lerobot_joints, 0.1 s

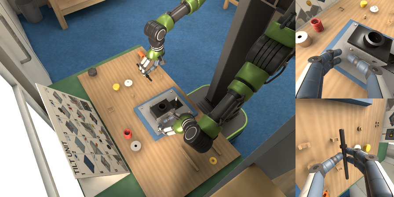R joints -11 -9 93 1 -91 10, 454 -161 74, 54 1 -84, 84 1 54, 5, tips 0 -12 145, 12 10 147, -12 10 146. L joints 10 20 42 46 -98 -9, 537 127 62, 34 -62 -70, -89 -47 -2, 14, tips 0 16 145, 12 -15 147, -12 -15 147. Torso joints 807. Base. Camera 793 457 886, -27 -49 -83, -85 53 -4
{"right_j1.pos": -10.8, "right_j2.pos": -8.5, "right_j3.pos": 92.6, "right_j4.pos": 1.3, "right_j5.pos": -91.1, "right_j6.pos": 10.2, "right_grip.pos": 4, "right_thumb_x.pos": 0.0, "right_thumb_y.pos": -11.6, "right_thumb_z.pos": 145.0, "right_index_x.pos": 11.5, "right_index_y.pos": 10.0, "right_index_z.pos": 146.8, "right_middle_x.pos": -11.5, "right_middle_y.pos": 10.3, "right_middle_z.pos": 146.3, "left_j1.pos": 10.1, "left_j2.pos": 20.2, "left_j3.pos": 42.4, "left_j4.pos": 45.9, "left_j5.pos": -97.9, "left_j6.pos": -8.6, "left_grip.pos": 11, "left_thumb_x.pos": 0.0, "left_thumb_y.pos": 15.6, "left_thumb_z.pos": 145.4, "left_index_x.pos": 11.5, "left_index_y.pos": -15.2, "left_index_z.pos": 146.8, "left_middle_x.pos": -11.5, "left_middle_y.pos": -15.2, "left_middle_z.pos": 146.6, "t1.pos": 806.5, "forward.pos": 0.0, "left.pos": 0.0, "turn_left.pos": 0.0}

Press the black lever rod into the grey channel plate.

{"right_j1.pos": -18.9, "right_j2.pos": -5.6, "right_j3.pos": 93.0, "right_j4.pos": 2.4, "right_j5.pos": -94.2, "right_j6.pos": 18.4, "right_grip.pos": 0, "right_thumb_x.pos": 0.0, "right_thumb_y.pos": 1.0, "right_thumb_z.pos": 139.2, "right_index_x.pos": 11.5, "right_index_y.pos": -0.8, "right_index_z.pos": 142.7, "right_middle_x.pos": -11.5, "right_middle_y.pos": 1.4, "right_middle_z.pos": 142.6, "left_j1.pos": 10.0, "left_j2.pos": 21.7, "left_j3.pos": 38.4, "left_j4.pos": 45.6, "left_j5.pos": -96.5, "left_j6.pos": -9.5, "left_grip.pos": 20, "left_thumb_x.pos": 0.0, "left_thumb_y.pos": 15.8, "left_thumb_z.pos": 145.5, "left_index_x.pos": 11.5, "left_index_y.pos": -15.1, "left_index_z.pos": 146.8, "left_middle_x.pos": -11.5, "left_middle_y.pos": -36.8, "left_middle_z.pos": 151.8, "t1.pos": 805.6, "forward.pos": 0.0, "left.pos": 0.0, "turn_left.pos": 0.0}
